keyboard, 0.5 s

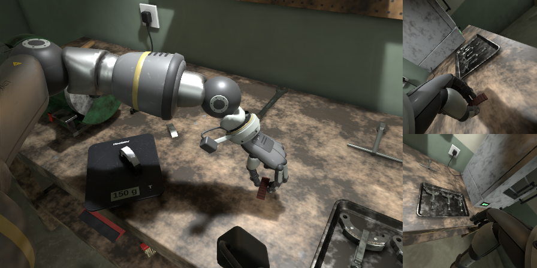R 114 282 36, 0 100 0, 98 0 19, 81, tips 13 -10 103, 18 89 104, 3 90 105, -11 90 102, -24 88 86. L 103 445 381, 0 100 0, -91 0 40, 13, tips 13 -26 104, 20 -52 106, 5 -51 105, -8 -34 53, -18 -33 48. Camera 497, -3 63 78, 100 5 0

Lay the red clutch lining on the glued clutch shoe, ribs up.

L> a79 r46 w30 i2 q20 x13
